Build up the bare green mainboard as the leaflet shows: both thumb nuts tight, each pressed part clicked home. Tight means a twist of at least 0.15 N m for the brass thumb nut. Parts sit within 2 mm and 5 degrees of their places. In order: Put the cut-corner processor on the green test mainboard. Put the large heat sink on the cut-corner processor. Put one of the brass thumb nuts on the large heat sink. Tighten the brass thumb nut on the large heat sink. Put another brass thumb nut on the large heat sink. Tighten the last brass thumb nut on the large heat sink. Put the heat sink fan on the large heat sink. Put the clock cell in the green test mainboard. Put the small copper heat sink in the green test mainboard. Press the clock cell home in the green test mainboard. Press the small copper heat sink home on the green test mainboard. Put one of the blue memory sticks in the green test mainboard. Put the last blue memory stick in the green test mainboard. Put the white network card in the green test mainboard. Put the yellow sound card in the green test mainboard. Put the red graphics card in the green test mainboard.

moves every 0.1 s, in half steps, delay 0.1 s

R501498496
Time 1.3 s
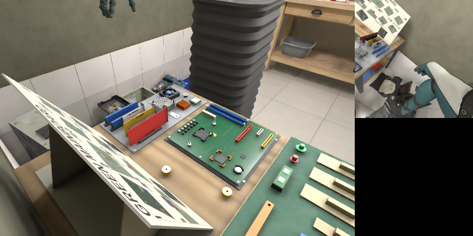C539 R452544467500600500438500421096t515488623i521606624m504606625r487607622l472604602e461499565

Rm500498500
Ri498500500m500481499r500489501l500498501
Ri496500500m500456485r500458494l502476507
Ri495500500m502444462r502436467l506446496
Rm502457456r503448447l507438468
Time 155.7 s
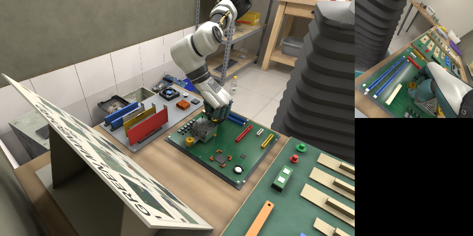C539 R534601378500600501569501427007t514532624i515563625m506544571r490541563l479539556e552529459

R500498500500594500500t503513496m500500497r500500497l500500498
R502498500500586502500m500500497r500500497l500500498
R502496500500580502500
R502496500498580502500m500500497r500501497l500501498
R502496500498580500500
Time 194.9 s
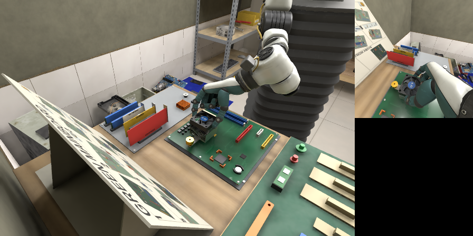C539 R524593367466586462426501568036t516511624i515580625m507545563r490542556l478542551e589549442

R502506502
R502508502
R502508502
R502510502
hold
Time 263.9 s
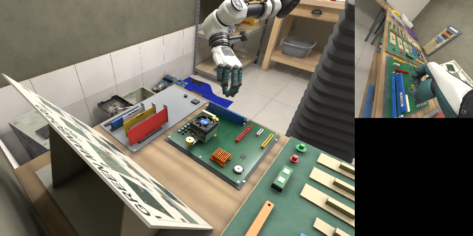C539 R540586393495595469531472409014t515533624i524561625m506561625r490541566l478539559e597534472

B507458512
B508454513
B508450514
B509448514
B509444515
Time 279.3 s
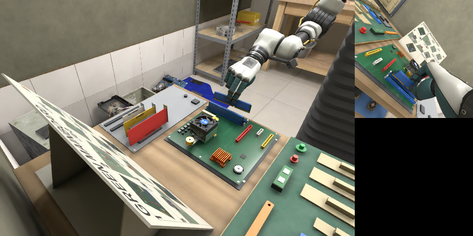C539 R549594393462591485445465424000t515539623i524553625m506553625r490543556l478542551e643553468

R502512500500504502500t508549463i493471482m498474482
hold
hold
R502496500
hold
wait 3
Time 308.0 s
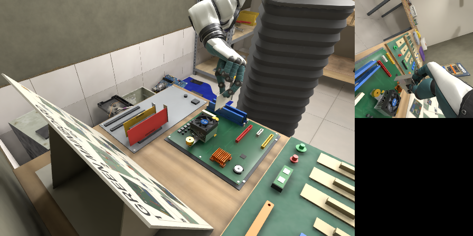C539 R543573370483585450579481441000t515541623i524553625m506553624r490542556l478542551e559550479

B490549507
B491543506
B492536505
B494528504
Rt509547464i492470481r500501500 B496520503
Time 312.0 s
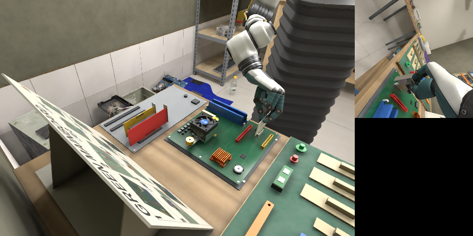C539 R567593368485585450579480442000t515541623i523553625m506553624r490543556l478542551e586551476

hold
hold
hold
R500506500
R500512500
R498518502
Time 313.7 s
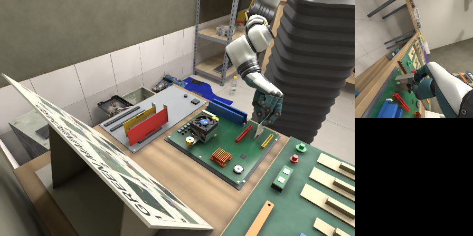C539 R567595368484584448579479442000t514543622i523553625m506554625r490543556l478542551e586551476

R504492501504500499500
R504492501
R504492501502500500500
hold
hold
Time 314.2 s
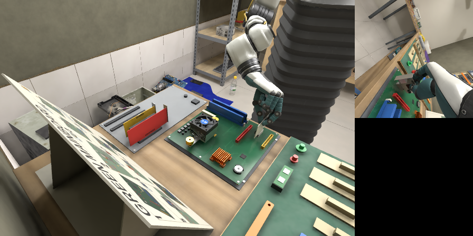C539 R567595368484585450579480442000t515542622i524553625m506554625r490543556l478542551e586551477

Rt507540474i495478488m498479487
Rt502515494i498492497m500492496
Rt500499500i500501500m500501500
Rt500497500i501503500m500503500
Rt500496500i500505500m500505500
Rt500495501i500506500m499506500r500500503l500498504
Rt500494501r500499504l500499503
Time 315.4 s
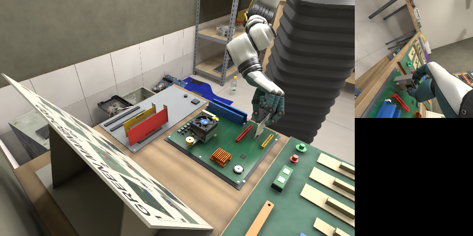C539 R567594368484585450579480442014t515532624i524561625m506561625r490542563l478540557e586551477

R502468502
R500450502503500495500r500500501l501500501
R498436502505500493500r500499501
R496438503508500489500
R499448504510498486500r500499501l500499501
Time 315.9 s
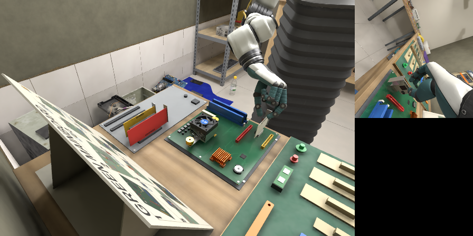C539 R567585368487587452578479441014t515532624i524561625m506561625r490541565l479540559e583550477

R499464504510498484500
R499476504508500489500
R500486502505500493500
hold
hold
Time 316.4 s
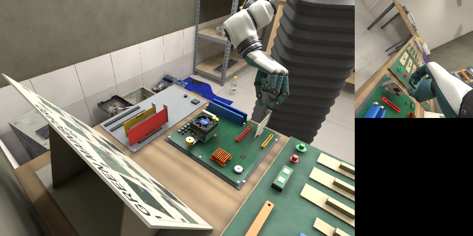C539 R566579369495590458576476440014t515532624i524561625m506561625r490540566l478539560e579547475

R502498502
hold
hold
hold
R502498502
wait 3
B500498500
B501493500
B502486500
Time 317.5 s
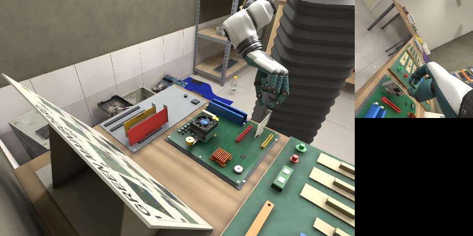C539 R566579369495590458577476440014t515532624i524561625m506561625r490540566l478539560e578547475

B504478500
B505470500
B506463500
B506457500
B507452499
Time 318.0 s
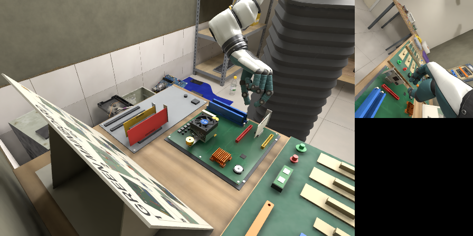C539 R549579370495590458577476440014t515532624i524561625m506561625r490540566l478539560e561547476

B507448499
B508445499
B509442500
R502498502 B509441500
B509440500
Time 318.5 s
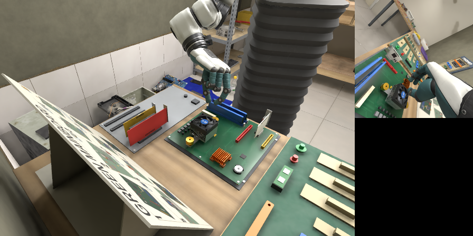C539 R523579372495590457576476440014t515532624i524561625m506561625r490540566l478539560e533547478

B509442500
B509444499
B508447499
B507452500
B506456500
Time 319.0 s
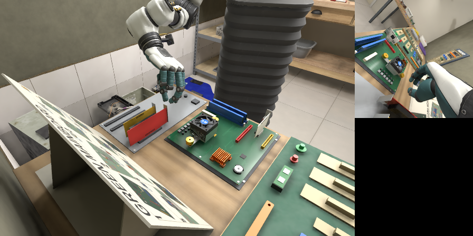C539 R493580375495590458576476440014t515532624i524561625m506561625r490540566l478539560e504547480

B505462500
B505469500
B504476500
B503484500
B501491500
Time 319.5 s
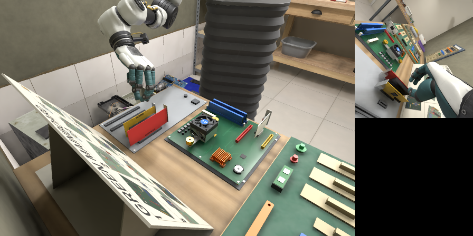C539 R476580376495590458576476440014t515532624i524561625m506561625r490540566l478539560e489547481

hold
hold
hold
hold
hold
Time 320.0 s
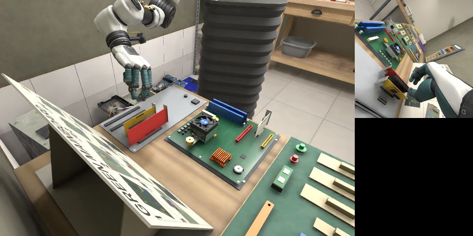C539 R476579376495590458576476440014t515532624i524561625m506561625r490540566l478539560e488547482

R500510500502500498500
R502522498503500495500
R505534495503500493500
R503534495503500495500
R504530497
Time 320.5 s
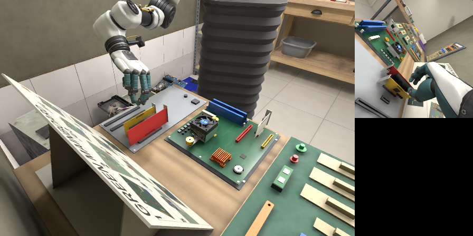C539 R476584375498591459576475440014t515532624i524561625m506561625r490540566l478539560e489547479

R502520500
R502512502500500500500
hold
hold
hold
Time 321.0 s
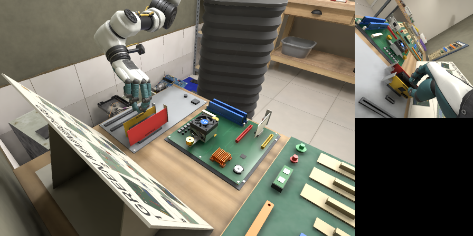C539 R476589375499592460575475439014t515532624i524561625m506561625r490540566l478539560e490547479

hold
hold
R502494502
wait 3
R503504504
R503510504
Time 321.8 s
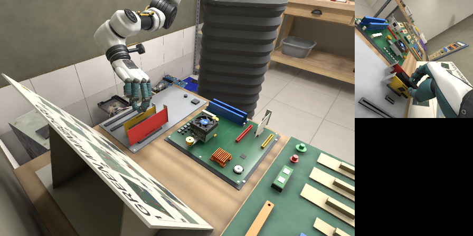C539 R476589375499592460575475439014t515532624i524561625m506561625r490540566l478539560e490547479

R503520504500500498500
R500522502
R500524502
R502520502
R502514502
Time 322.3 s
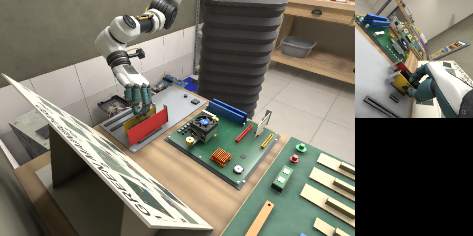C539 R475594376500592460575474439014t515532624i524561625m506561625r490540566l478539560e491547478

R502508502
hold
hold
hold
R504496499t500504500i500495500m500495500
R506498499
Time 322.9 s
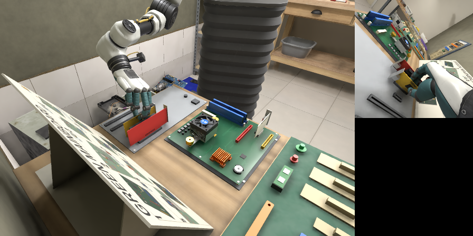C539 R475596376499592460575474439012t515533624i524560626m506560625r490540566l478539560e491547478

Rt500504500i500494500m500495500
R504496499t500504500i500494500m500495500
Rt500504500i500494500m500495500
Rt500504500i500498500m500499500
Rt500501500i499497499m500499499
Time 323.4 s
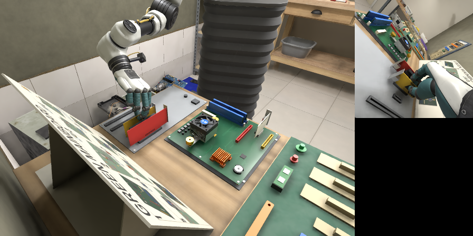C539 R476596375499592460575474439001t515538625i524554626m507554626r490540566l478539560e492547477

Rt502522491i497488495m499489494r500500499l501500499
R502498502t506541475i494477488m498478487r500500497l501500497
Rt510551459i491470481m497472480
R502494502t510548461i491470481r500500497
R502480502t510548461i491469481m497472480r500500497l501501497
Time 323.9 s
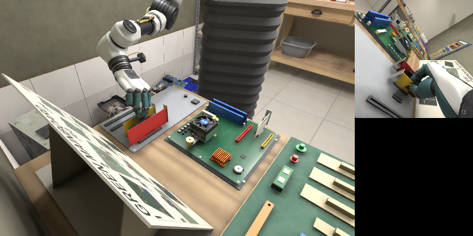C539 R476596375500592460575474439000t515543623i524552626m506553625r490540563l479539557e492548478

R502460500t510547462
R502434498r500500497
R501414490502504502500r500501497l500500498
R496402476502508502500
R494406460502514502500r500501497l500500498
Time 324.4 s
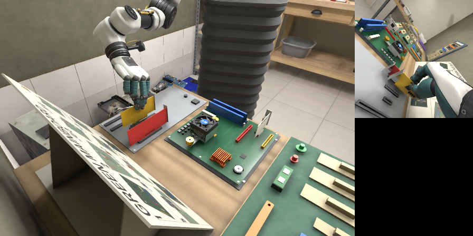C539 R475582373498592461574475437000t515543623i524552626m506552625r490541559l479540553e490546477

R492426447504518501500
R493452442504520501500
R494480448504518501500m497472479r500501499l500501499
R494500462502512502500
R497506482500506502500
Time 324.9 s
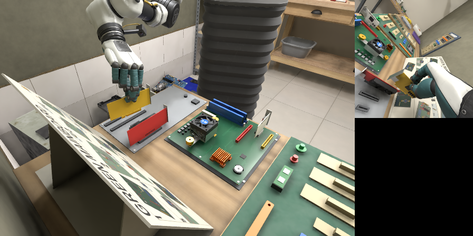C539 R473572361492593464565478427000t515543623i524552626m506552625r490542557l478541551e493543465

R499502496r499501499l500501499
hold
hold
hold
B499503503
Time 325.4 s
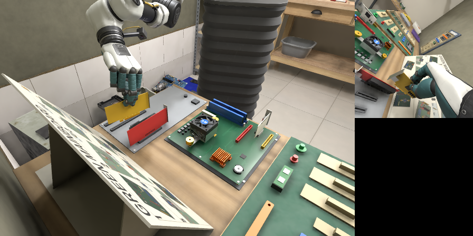C539 R473573361491593464564478427000t515543623i524552626m506552625r490542556l478542551e494542465

B497511512
B493522524
B488533537
B484542547
B482548555
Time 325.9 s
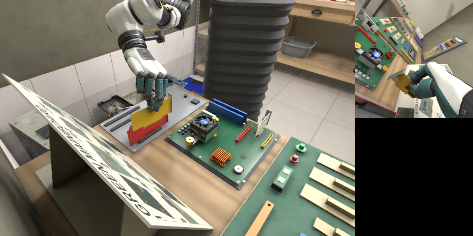C539 R500573353495593463571478434000t515543623i524552626m506552625r490542556l478542551e511543459

R505494503500502500500 B481551558
B481552560
B482549556
B484544551
B487536541
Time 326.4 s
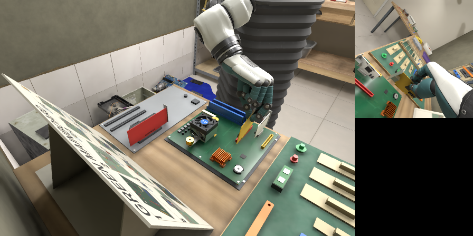C539 R562573346503593463584478450000t515543623i524552626m506552625r490542556l478542551e546543452

Rt510547463i490468480r500501500 B491526530
B495514516
hold
hold
hold
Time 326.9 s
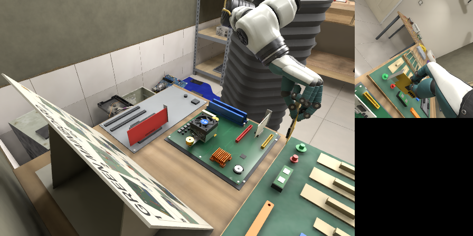C539 R572573346504593463586478453000t515543623i524552626m506552625r490543556l478542551e556542451

hold
hold
hold
hold
hold
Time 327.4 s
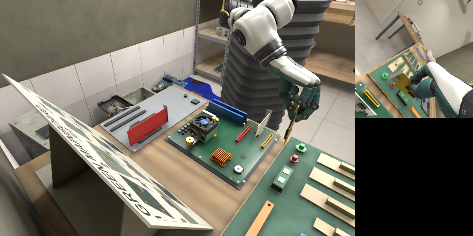C539 R573573347504593463586478453000t515543623i524552626m506552625r490543556l478542551e556543451

hold
hold
hold
R502494512500504502500
R499494522500508502500
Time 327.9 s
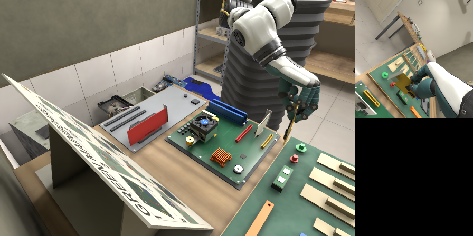C539 R572573347504593463585478453000t515543623i524552626m506552625r490543556l478542551e556543452

R496510539500516502500
R493530550501520504500
R494548552501520504500
R496552543501516504500
R498550529500512502500t510546464i490468479
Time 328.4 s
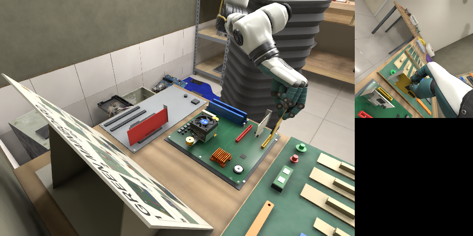C539 R570582357496593464578480441000t515543623i524552626m506552625r490543556l478542551e556551464

R500544516500508502500
R499534508
R501524506
R501512504
hold
